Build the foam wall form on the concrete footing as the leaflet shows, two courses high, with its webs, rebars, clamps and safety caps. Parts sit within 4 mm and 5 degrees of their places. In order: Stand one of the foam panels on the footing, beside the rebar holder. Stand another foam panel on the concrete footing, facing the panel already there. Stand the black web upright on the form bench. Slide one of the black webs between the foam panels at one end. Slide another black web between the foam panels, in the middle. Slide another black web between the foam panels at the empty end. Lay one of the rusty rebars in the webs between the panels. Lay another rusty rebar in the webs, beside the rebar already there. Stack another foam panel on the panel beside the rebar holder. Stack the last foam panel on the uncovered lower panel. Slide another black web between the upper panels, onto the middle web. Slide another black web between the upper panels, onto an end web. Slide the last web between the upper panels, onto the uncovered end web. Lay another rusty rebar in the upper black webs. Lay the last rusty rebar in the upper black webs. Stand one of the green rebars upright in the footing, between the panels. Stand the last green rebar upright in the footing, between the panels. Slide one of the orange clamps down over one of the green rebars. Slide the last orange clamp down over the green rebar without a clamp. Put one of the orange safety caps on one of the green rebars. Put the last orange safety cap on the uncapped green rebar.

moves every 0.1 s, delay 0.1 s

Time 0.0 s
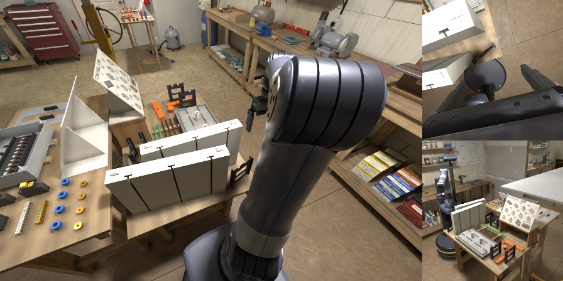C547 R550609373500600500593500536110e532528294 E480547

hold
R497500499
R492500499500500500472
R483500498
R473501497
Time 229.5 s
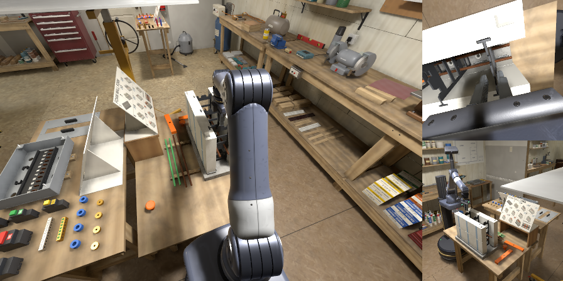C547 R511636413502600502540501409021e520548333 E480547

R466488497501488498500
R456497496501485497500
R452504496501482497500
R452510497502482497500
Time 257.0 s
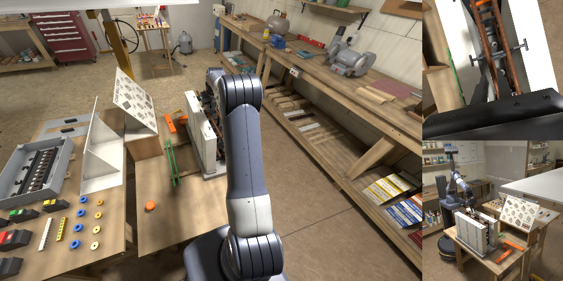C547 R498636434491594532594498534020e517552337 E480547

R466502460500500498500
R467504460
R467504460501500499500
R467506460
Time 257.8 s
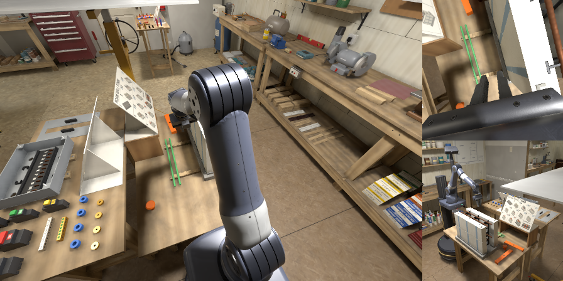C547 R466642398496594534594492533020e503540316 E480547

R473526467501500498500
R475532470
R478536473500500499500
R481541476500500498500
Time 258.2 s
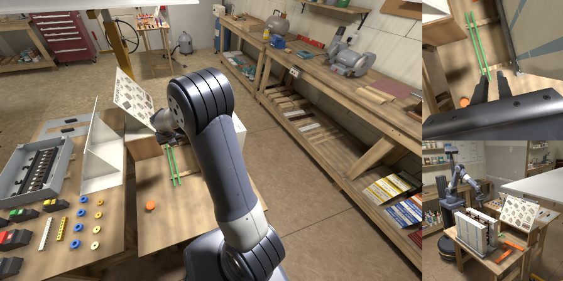C547 R455655384498593535594489533020e493543315 E480547

R483543480501500498500
R487546483501500499500
R490548486501500499500
R492550489
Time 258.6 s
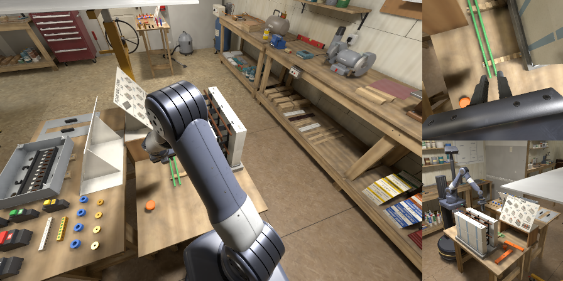C547 R448675376501593537593486533020e481554320 E480547

R493549492501500499500
R496548495
R498547496501500499500
R499541497
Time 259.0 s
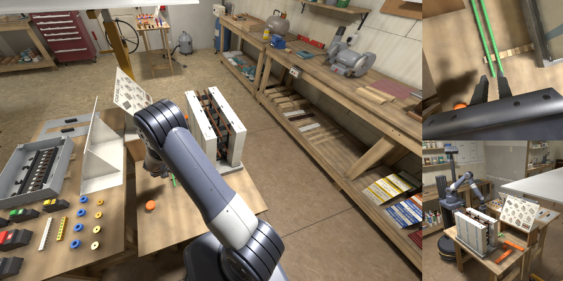C547 R445698372503593538593483532020e470569326 E480547

R500534498
R501522500500500500500
R502513500
R501505500
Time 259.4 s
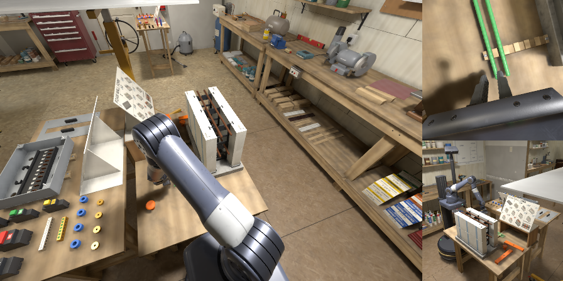C547 R445710372504592538593482532020e467577329 E480547

hold
hold
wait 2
R502499500
hold
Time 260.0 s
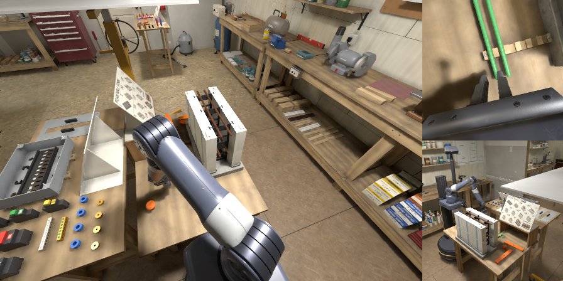C547 R445712372504592538593483532020e466579329 E480547

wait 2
R501500500
R501502501
R502505502
R502508504
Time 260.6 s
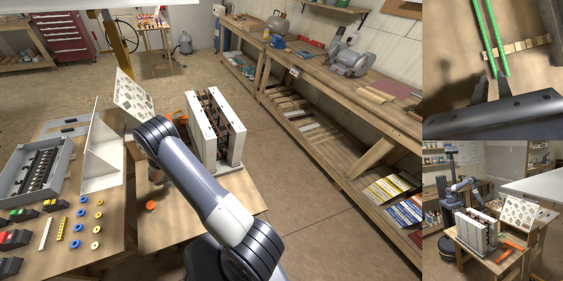C547 R445713372504592538593482532020e466580330 E480547

R503511505
R504513506
R503515507
R503518507
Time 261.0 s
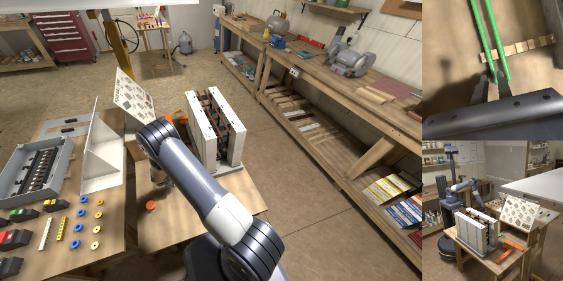C547 R446718375504592538593483532020e466585333 E480547

R503517507
R502514506
R501511505
R501508504
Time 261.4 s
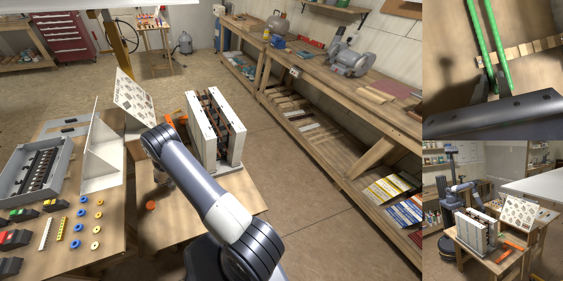C547 R447725378504592538593482532020e465591335 E480547

R501505502
R501502501500499500496
R501501500
R501500500500500500496
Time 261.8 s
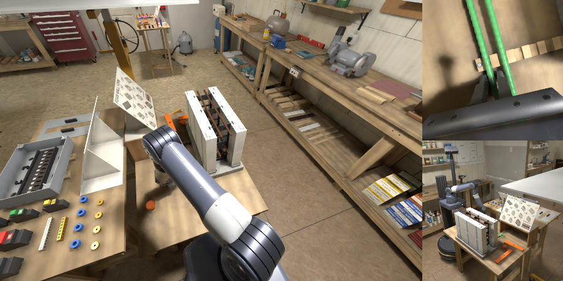C547 R447728379504593538593482533016e465594336 E480547

R501500500500500500496
R501500499500500500496
hold
R501500499500500500497
R501500499500500500497
R501500499500500501497
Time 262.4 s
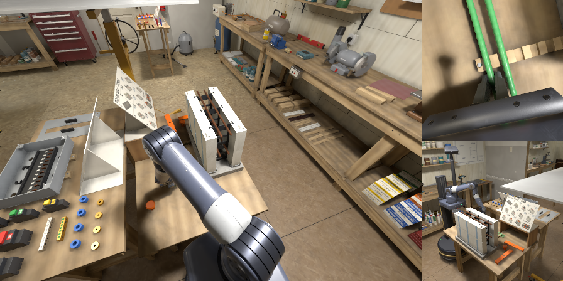C547 R446728379504592538593482533012e465594336 E480547

R501500499500500501497
R502500499500500500505
hold
R501498499
R501493500
R501486500
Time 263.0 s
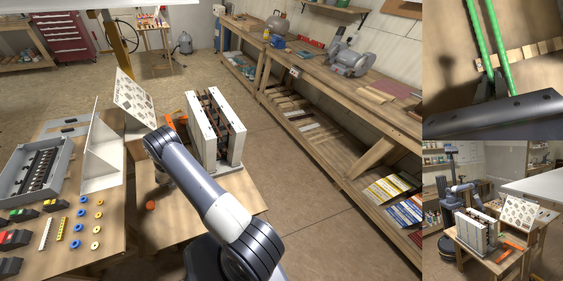C547 R447728379504593538593482533012e466593336 E480547

R501477501
R500470503
R499461507
R498453510
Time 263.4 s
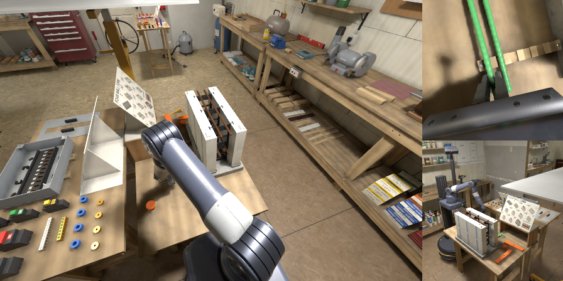C547 R446717380504593537592483534013e469583334 E480547

R497450513
R496450515
R495450518501502500505
R495451521
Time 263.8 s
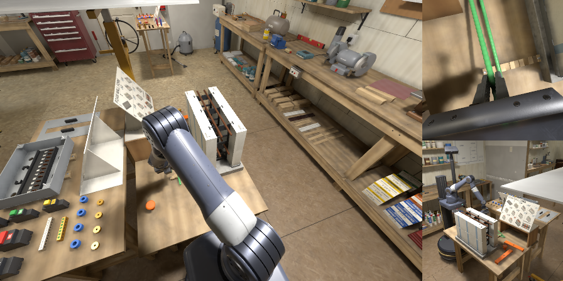C547 R444696386503593537592483535013e475569330 E480547

R494453524
R493456527
R492457530
R491458532
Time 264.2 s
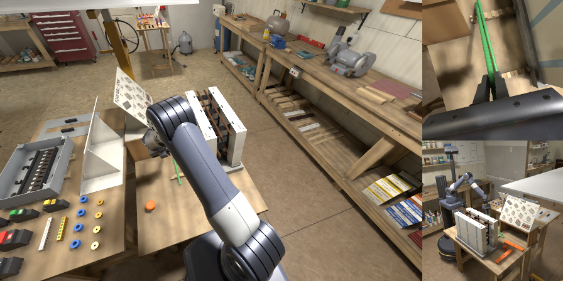C547 R440676397502593537592484535013e480563329 E480547

R491461533
R490463536502502498505
R490466538
R491468539502502498505
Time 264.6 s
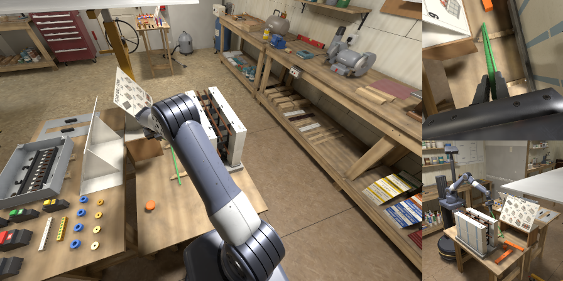C547 R434660412502593536592484535015e481566333 E480547

R492473535
R493476529503502498505
R496471522
R498466515502502498505
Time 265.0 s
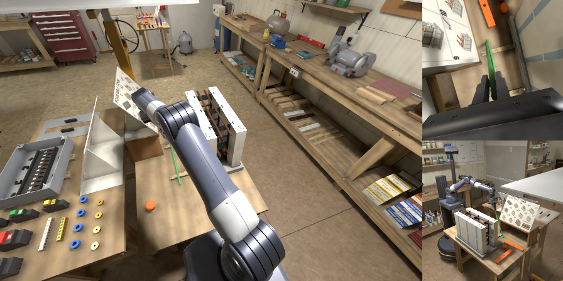C547 R430649426502593536593485535015e479576339 E480547

R500465508
R501468504503501497505
R502475501
R499484499501500500505
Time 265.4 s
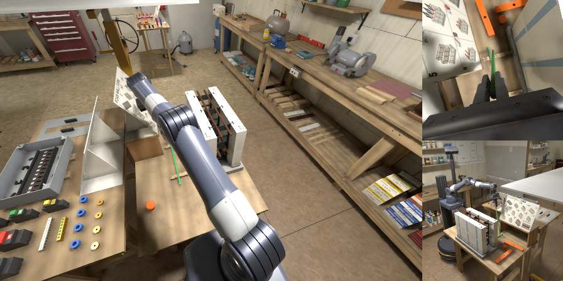C547 R429635429504592538593482533013e478578340 E480547

R501490499
hold
R501498499500500499500
hold
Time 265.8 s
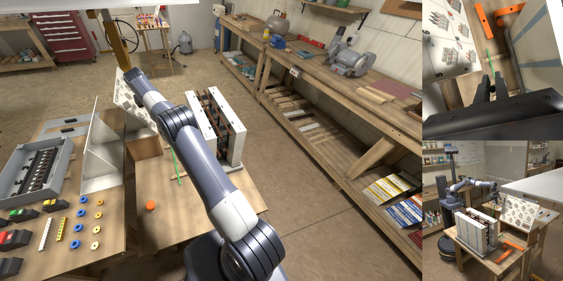C547 R429632429504592538593483533013e478578340 E480547

hold
hold
hold
hold
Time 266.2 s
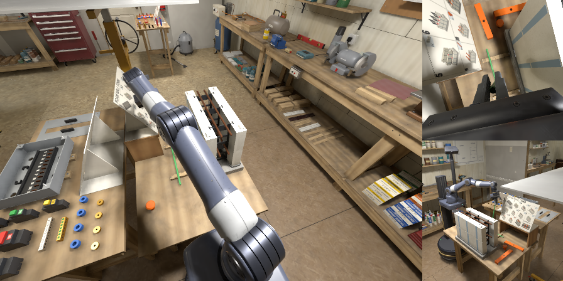C547 R429633430504592538593482533012e478578340 E480547

hold
hold
hold
hold
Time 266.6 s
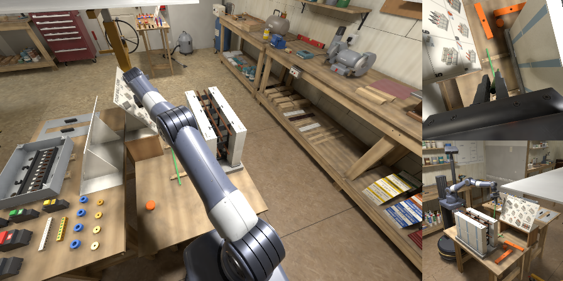C547 R429633429504592538593482533012e478578340 E480547

hold
hold
hold
R504496495499500500500
R506495489496500500500
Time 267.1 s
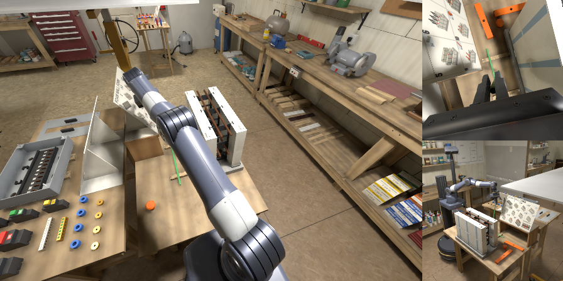C547 R429632429504593537593483533012e479577339 E480547

R510493480493501499500
R513492472490501498500
R517489463487501498500
R520487457484501498500
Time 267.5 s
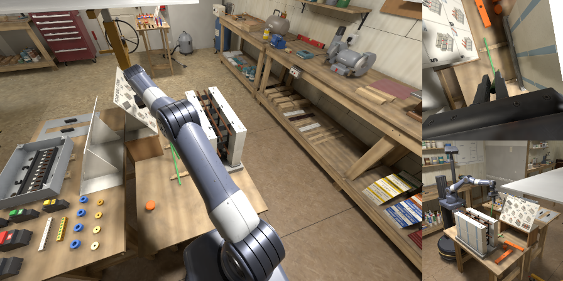C547 R434630418506597524593486534012e482568336 E480547

R521486453482502498500
R522486452481502497500
R522486452481502497500
R522486453482501498500
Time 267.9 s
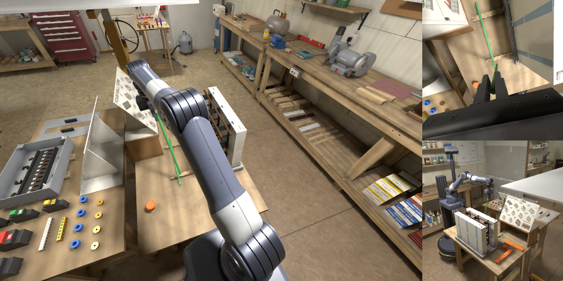C547 R443624398509600498594492534012e487558330 E480547

R522486452482501498500
R521486454482502497500
R518487461484502497500
R515489468487501498500
